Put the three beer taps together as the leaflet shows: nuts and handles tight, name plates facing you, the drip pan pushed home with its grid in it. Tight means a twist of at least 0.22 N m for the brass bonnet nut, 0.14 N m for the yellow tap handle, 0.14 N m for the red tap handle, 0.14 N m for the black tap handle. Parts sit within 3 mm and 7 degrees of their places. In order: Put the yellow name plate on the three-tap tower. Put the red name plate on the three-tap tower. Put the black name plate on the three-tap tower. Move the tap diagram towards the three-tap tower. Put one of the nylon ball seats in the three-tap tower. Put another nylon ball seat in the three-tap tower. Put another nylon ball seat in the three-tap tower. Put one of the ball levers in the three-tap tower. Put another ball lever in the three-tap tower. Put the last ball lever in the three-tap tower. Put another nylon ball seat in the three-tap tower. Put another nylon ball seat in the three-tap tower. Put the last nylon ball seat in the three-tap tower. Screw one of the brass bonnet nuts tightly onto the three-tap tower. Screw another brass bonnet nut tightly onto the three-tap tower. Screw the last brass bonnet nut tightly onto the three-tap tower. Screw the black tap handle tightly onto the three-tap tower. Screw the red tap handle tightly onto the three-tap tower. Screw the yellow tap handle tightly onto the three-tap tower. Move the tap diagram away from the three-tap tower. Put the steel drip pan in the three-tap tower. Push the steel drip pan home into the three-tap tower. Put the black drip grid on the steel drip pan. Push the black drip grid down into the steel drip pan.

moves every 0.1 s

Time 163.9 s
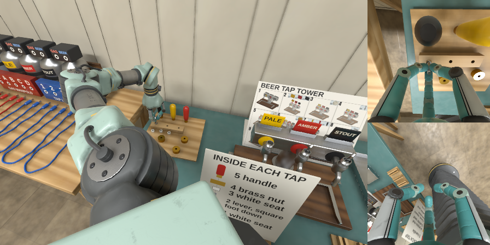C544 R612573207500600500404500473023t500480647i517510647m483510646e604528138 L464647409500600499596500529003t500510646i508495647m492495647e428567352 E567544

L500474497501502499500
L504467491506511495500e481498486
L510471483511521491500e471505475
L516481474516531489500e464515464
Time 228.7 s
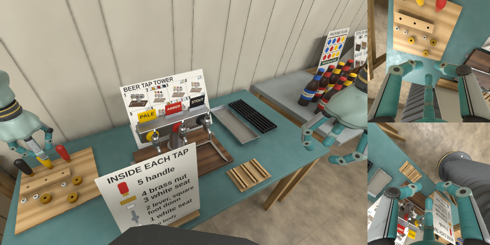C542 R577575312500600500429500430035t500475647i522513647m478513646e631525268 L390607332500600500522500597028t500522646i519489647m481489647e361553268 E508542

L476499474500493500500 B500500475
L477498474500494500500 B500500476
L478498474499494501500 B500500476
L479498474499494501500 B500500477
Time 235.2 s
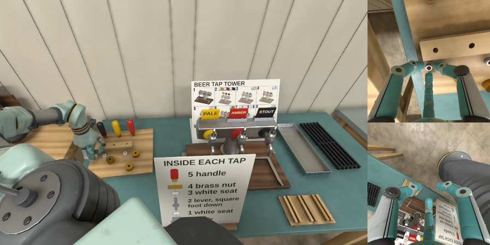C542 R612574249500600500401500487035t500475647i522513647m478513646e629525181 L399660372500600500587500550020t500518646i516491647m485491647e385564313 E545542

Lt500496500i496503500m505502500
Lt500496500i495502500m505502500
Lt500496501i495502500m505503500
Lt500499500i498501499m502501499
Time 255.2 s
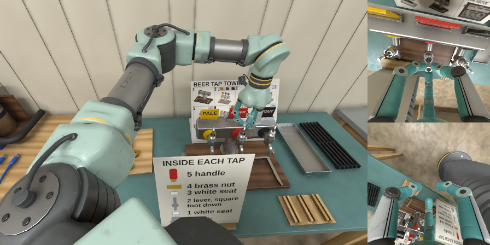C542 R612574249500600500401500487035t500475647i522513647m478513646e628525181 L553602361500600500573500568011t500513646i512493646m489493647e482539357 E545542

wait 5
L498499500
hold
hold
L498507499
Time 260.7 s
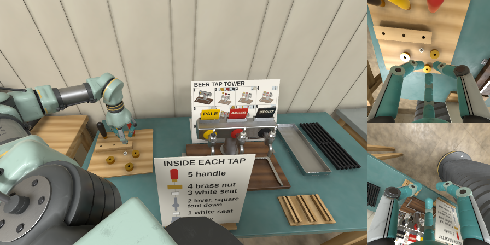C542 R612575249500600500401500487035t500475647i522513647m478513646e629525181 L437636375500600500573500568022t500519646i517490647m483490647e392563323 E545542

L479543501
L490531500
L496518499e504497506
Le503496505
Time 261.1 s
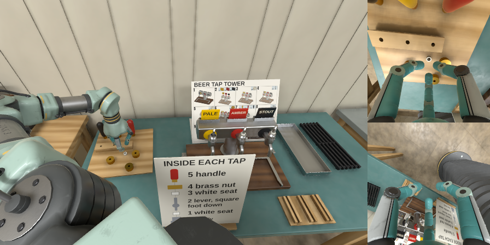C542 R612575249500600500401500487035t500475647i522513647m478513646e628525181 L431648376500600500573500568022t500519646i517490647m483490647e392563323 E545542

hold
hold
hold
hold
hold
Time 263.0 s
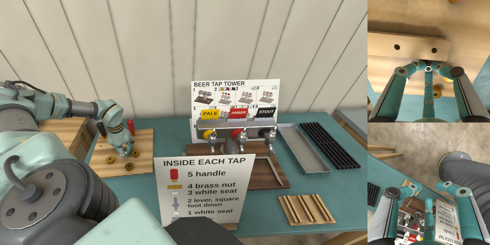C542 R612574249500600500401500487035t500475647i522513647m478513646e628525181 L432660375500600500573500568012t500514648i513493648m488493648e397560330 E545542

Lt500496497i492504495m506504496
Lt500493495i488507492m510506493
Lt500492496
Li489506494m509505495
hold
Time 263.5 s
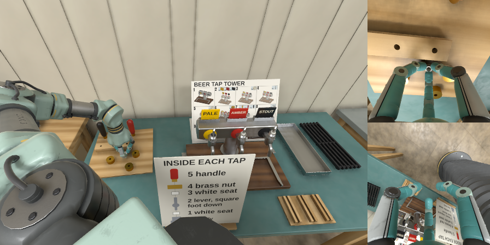C542 R612574249500600500401500487035t500475647i522513647m478513646e628525181 L432660375500600500573500568011t500514646i512493646m489494646e397560330 E545542

hold
L502486498e498495499
L506472497e494493495
L518457496
L531449493t500498499i496502498m504502498
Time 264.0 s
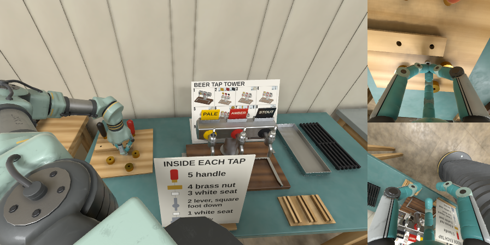C542 R612575249500600500401500487035t500475647i522513647m478513646e629525181 L433655375500600500573500568000t500509644i506497644m493497644e395559328 E545542

L544446491t500497499i495502498m505502498
L552447490t500502503i502498503m498499503
L556449489t500500503i501499503m500499503
L558451489t500498502i499500502m501500502
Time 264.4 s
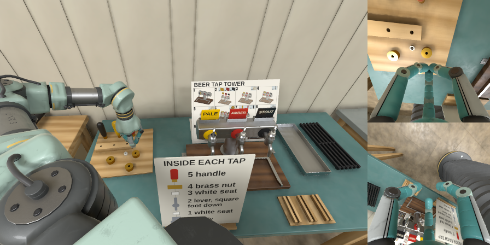C542 R612575249500600500401500487035t500475647i522513647m478513646e628525181 L448639373500600500573500568002t500510646i508495646m492496646e397557330 E545542

L559453488t500495500i497502501m504502500
L558456489t500495500i496503500
L542469491t500496498i496503497m505503497
L524482494t500494497i494504496m507504496
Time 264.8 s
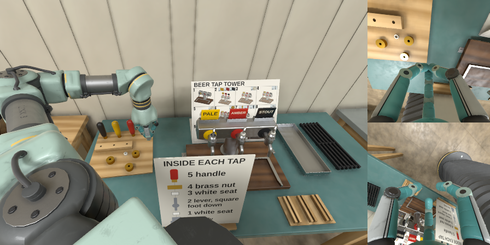C542 R612575249500600500401500487035t500475647i522513647m478513646e628525181 L466625370500600500573500568000t500507648i507496648m493496648e404555337 E545542

hold
Lm507504497
hold
hold
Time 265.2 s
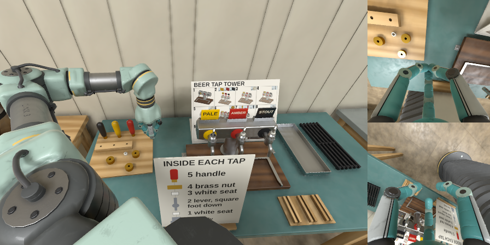C542 R612575249500600500401500487035t500475647i522513647m478513646e628525181 L468624369500600500573500568000t500507647i507496647m494496647e405555338 E545542

hold
L488501501t500495498m506503497
L475504503t500501499i500500499m500500498
L459509506t500508499i507496499m493496499
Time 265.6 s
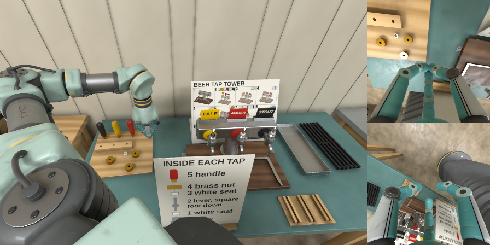C542 R612575249500600500401500487035t500475647i522513647m478513646e628525181 L465624370500600500573500568000t500507647i507496647m494496647e403555337 E545542

L449513508t500512499i510494500m490494499
L443518509500501500500
L442521510
L443527510i502499500
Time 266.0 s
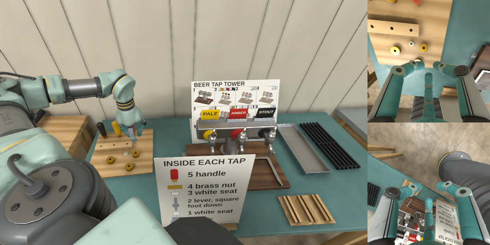C542 R612575249500600500401500487035t500475647i522513647m478513646e628525181 L447631373500600500574500567022t500519646i516490647m484491646e396556329 E545542

L447531509
L457536507e493504490
L467538505501501500500e499506498
L480536502
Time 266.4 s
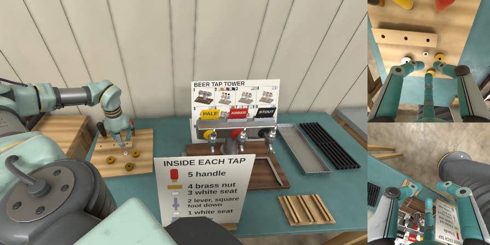C542 R612575249500600500401500487035t500475647i522513647m478513646e629525181 L434642375500600499574500567022t500519646i516491647m484490646e392557325 E545542

L490530501
L497519499
hold
L500502498
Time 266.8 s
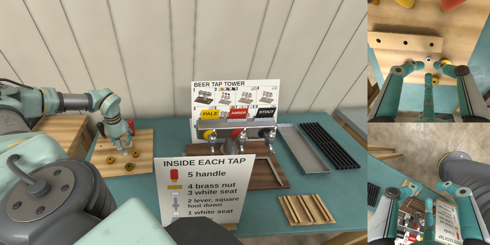C542 R612575249500600500401500487035t500475647i522513647m478513646e628525181 L432649376500600500575500567022t500519646i516491647m484490646e393557326 E545542

hold
hold
hold
L500508498
L500516497
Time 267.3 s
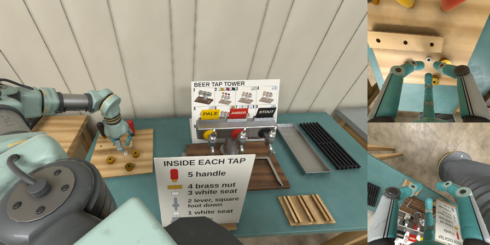C542 R612575249500600500401500487035t500475647i522513647m478513646e628525181 L432650376500600500574500567022t500519646i516491647m484490646e394557326 E545542

L500524497
L500525498t500496500i497502500m503502500
L500523498t500495500i496502500m504503500
L500520498500500500500i496502500
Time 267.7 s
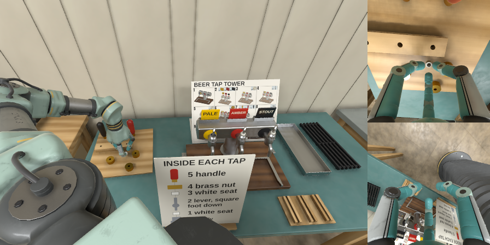C542 R612575249500600500401500487035t500475647i522513647m478513646e628525181 L432657375500600500574500567019t500518646i515491647m485491647e396558329 E545542

L500513499t500495500i496503500m504503500
Lt500495500i496503500m504502500
Lt500501500i500501500m504502500
Lt500497498i496503497m504502497
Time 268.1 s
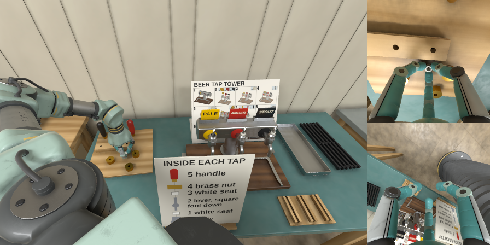C542 R612575249500600500401500487035t500475647i522513647m478513646e628525181 L432661375500600500574500567013t500514647i513492647m488493647e398558331 E545542

Lt500494496i491505495m508505495
Lt500491496i488506494m509505494
Li489506495
Li490506495
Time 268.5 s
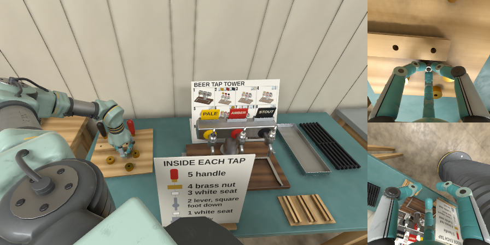C542 R612575249500600500401500487035t500475647i522513647m478513646e628525181 L432661375500600500574500567011t500514646i512492646m489494646e398558331 E545542

Lt500493497
hold
L501493498
L503480497
L512465496t500494497i492506496m507504497
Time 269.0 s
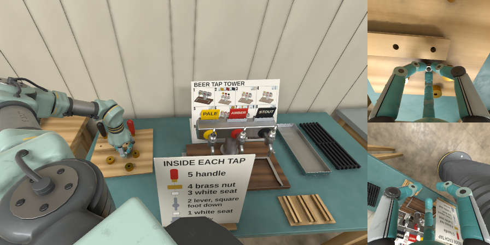C542 R612575249500600500401500487035t500475647i522513647m478513646e628525181 L432660375500600500574500567011t500514646i512493646m489494646e397558330 E545542

L525452494t500495498i494505497m505503498
L538446492
L548446490t500494497i493505496m507503496
L554448490t500493497i492506496m508504496
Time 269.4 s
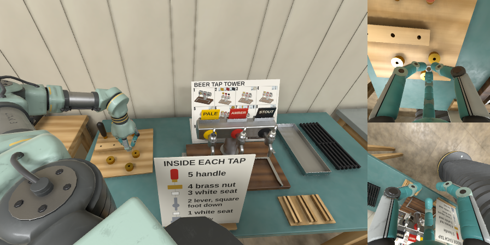C542 R612575249500600500401500487035t500475647i522513647m478513646e629525181 L442645373500600500574500567011t500514646i512493646m488494646e396557329 E545542

L557451489t500492496i491506495m509504495
L559453489
L559454488
L560455488
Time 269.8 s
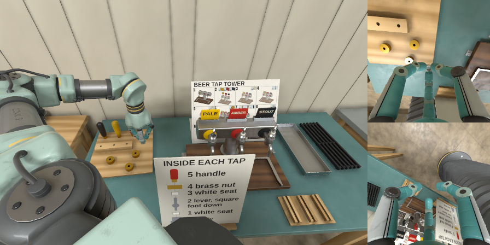C542 R612575249500600500401500487035t500475647i522513647m478513646e628525181 L460630370500600500574500567010t500513646i512493646m489494646e401556334 E545542

L561455488
L562457487t500497499i494503497m505503497
L563457487e548488533
L563459487t500501503i501499503m499499503e552485532
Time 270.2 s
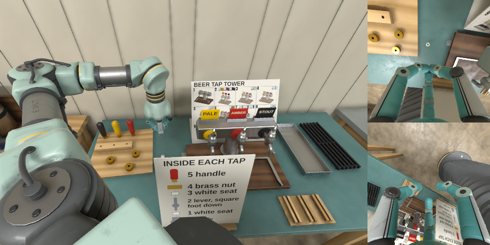C542 R612575249500600500401500487035t500475647i522513647m478513646e628525181 L477618368500600500574500567000t500509644i507497644m494496643e413554344 E545542

L563459488t500500502m499499503e555481530
L563460487t500499502i499500503m500500503
L563461487t500496501i497502501m503502501
L560463488t500495500i495502500m504502500
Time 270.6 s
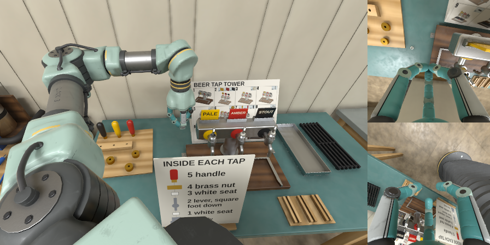C542 R612575249500600500401500487035t500475647i522513647m478513646e628525181 L499604364500600500574500567001t500509647i508496647m493496647e430548353 E545542

L543475491t500497499i496502498m504502498
L523486494t500495497i493504496m507504496
Lt500495497i493505496
hold
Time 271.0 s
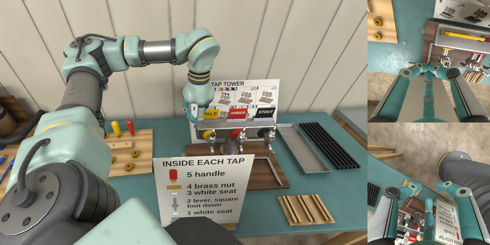C542 R612575249500600500401500487035t500475647i522513647m478513646e628525181 L510598362500600500574500567000t500507647i506496647m494496647e440545356 E545542

Lt500495498
hold
hold
L491508497500501500500t500496498i494503497m505503497
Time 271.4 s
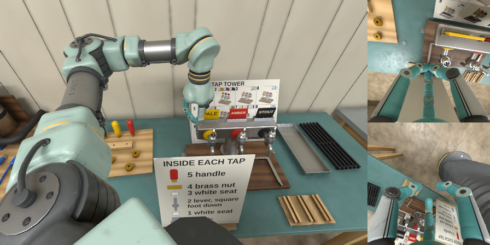C542 R612575249500600500401500487035t500475647i522513647m478513646e628525181 L510598362500600500574500567000t500507647i506496648m494496647e440545356 E545542

L480519495500503500500t500503499i501499498m499499499
L467532493500505500500t500511499i509495499m491495499
L459541492500507500500t500514499i512493499m488493499
L455547491500508500500m489494500
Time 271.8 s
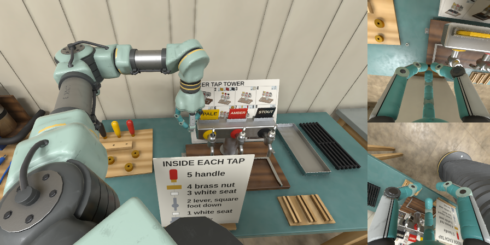C542 R612575249500600500401500487035t500475647i522513647m478513646e628525181 L502606360500600500577500564013t500516646i512493646m488493646e432549354 E545542

L454550491500508500500t500506500
L456551491500509500500
L457552491500509500500
L459554491500509500500
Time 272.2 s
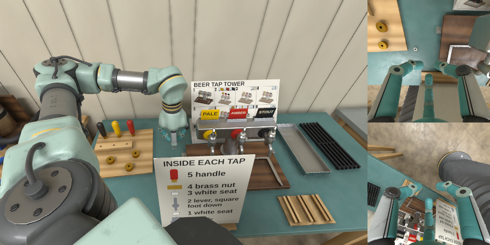C542 R612575249500600500401500487035t500475647i522513647m478513646e628525181 L490621358500600500582500557027t500522646i518489647m481489646e420555348 E545542

L461555491500508500500
L466557492500508500500
L473556494500507500500
L482549495
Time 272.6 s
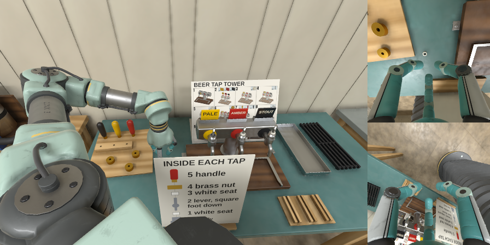C542 R612575249500600500401500487035t500475647i522513647m478513646e628525181 L479639356500600500587500549027t500522646i519489647m481489646e412559344 E545542

L490539497
L496524498
hold
hold
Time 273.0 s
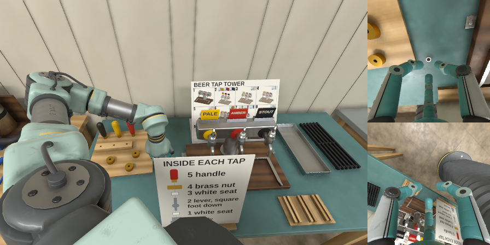C542 R612575249500600500401500487035t500475647i522513647m478513646e628525181 L475651355500600499588501547027t500522646i519489647m481489646e413561344 E545542

hold
hold
L499507498
L499516498
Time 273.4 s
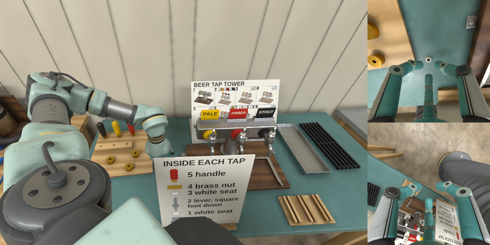C542 R612575249500600500401500487035t500475647i522513647m478513646e628525181 L475653355500600499588500547027t500522646i519489647m481489646e413561344 E545542

L499524498
L499525499t500496500i496502500m503502500
L500524499m504502500e510507506
L500520499t500496500i496502500m504502500e511506506
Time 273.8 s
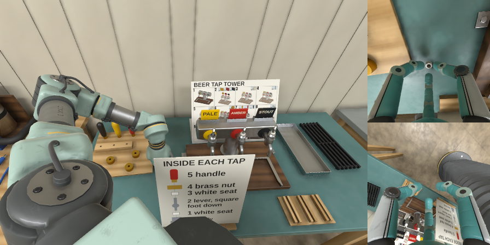C542 R612575249500600500401500487035t500475647i522513647m478513646e628525181 L475661355500600499588501547021t500519646i516491647m484491647e416564346 E545542

L500513499t500496500i496503500m504502500e508502505
L500506499t500496500i496503500m504502500
Lt500496500i496503500m504502500
Lt500496500i495502500m504502500
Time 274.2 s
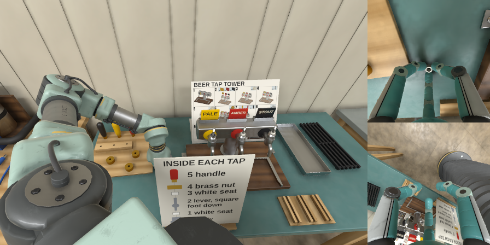C542 R612575249500600500401500487035t500475647i522513647m478513646e628525181 L475663355500600500588500547013t500515647i513493647m487492647e418564347 E545542

Lt500499500i498501499m501501499
Lt500497498i494503497m505503497
Lt500493496i490506494m510506494
hold
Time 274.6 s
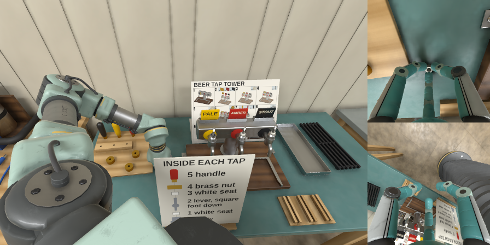C542 R612575249500600500401500487035t500475647i522513647m478513646e628525181 L475663355500600500588500547011t500514646i511494646m488493646e418564347 E545542

hold
L499497499i491505495
L499494499
L500490499
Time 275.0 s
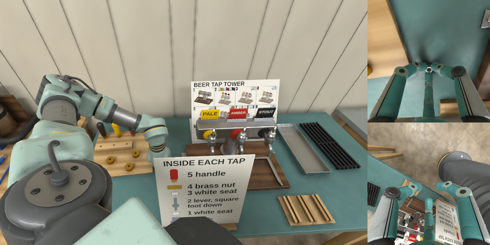C542 R612575249500600500401500487035t500475647i522513647m478513646e628525181 L475663355500600499588500547011t500514646i511494646m488493646e417564347 E545542

L500486499
L500484499
L500483499
L500487499
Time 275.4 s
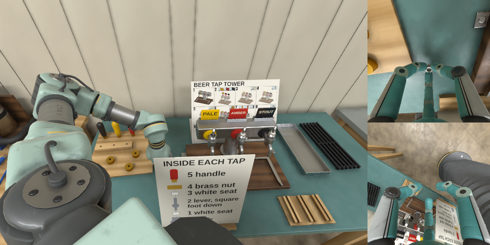C542 R612575249500600500401500487035t500475647i522513647m478513646e628525181 L475659355500600500588500547011t500514646i511494646m488493646e416563346 E545542

hold
hold
hold
hold
L505490499
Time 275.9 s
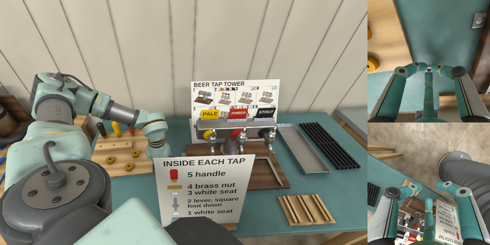C542 R612575249500600500401500487035t500475647i522513647m478513646e628525181 L475657355500600499588500547011t500514646i511494646m488493646e415562345 E545542

L512480500
L520469501
L525462501
L527458501
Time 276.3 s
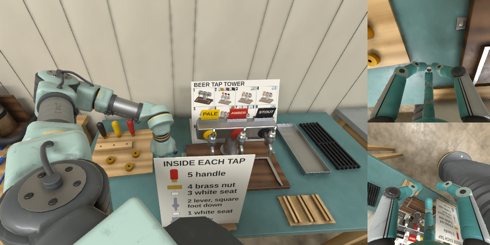C542 R612575249500600500401500487035t500475647i522513647m478513646e628525181 L480650355500600500588500547011t500514646i511494646m488493646e417561347 E545542

L528456501
L528455501
L529455502
L529456502
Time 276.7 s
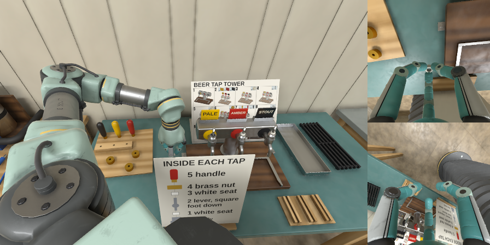C542 R612575249500600500401500487035t500475647i522513647m478513646e628525181 L489637356500600500588500547011t500514646i511494646m488493646e421558349 E545542

L529456501
L529456501
L530456501
Re500500503 L530457501e529482512
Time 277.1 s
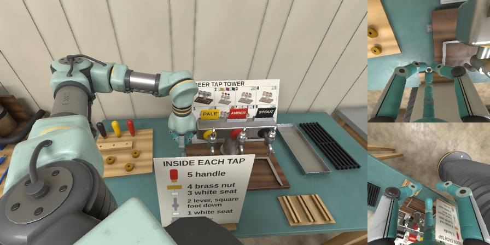C542 R612575249500600500401500487035t500475647i522513647m478513646e628525181 L499621357500600500588500547011t500514646i511494646m488493646e428555353 E545542

L530457502
L530457502
L531457502
L532457501
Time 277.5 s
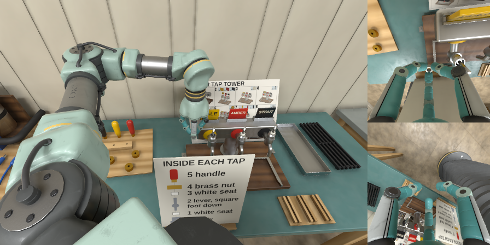C542 R612575249500600500401500487035t500475647i522513647m478513646e628525181 L509608358500600500588500547011t500514646i511494646m488493646e437549356 E545542

L532458501
L533460501
L533463502
L531471502
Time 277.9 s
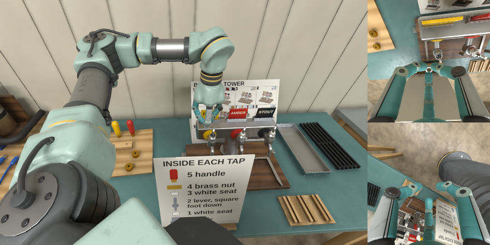C542 R612575249500600500401500487035t500475647i522513647m478513646e628525181 L519596359500600499588501547011t500514646i511494646m488493646e448542358 E545542

L527482501
L518497500
L510508500m508506496
L503510500
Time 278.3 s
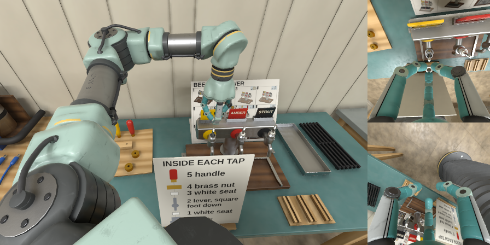C542 R612575249500600500401500487035t500475647i522513647m478513646e628525181 L525595359499600499588501547011t500514646i511494646m488493646e455540359 E545542

hold
hold
L499500499
hold
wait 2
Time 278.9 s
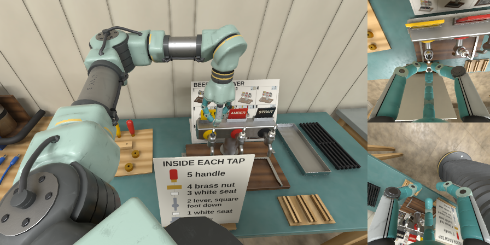C542 R612575249500600500401500487035t500475647i522513647m478513646e628525181 L525596360500600500588500547011t500514646i511494646m488494646e455541359 E545542

hold
L498499499
hold
hold
L499499499
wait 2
L500507499
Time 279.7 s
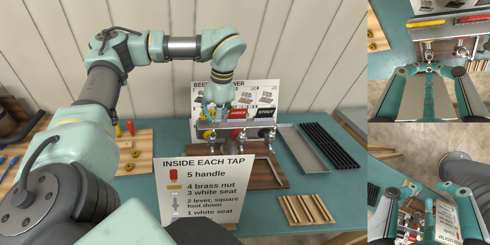C542 R612575249500600500401500487035t500475647i522513647m478513646e628525181 L525597360500600500588500547011t500514646i511494646m488494646e455541359 E545542

L500514498i492505496m509505495
L500519498
L499518498
L499512499
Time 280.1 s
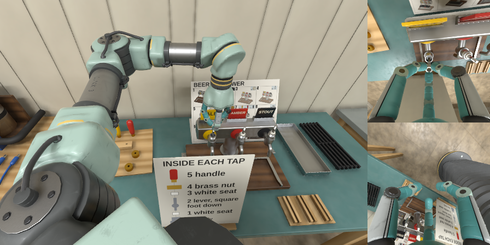C542 R612575249500600500401500487035t500475647i522513647m478513646e628525181 L525602359500600499588501547011t500514646i511494646m488493646e455544359 E545542

hold
hold
hold
hold
L499508499
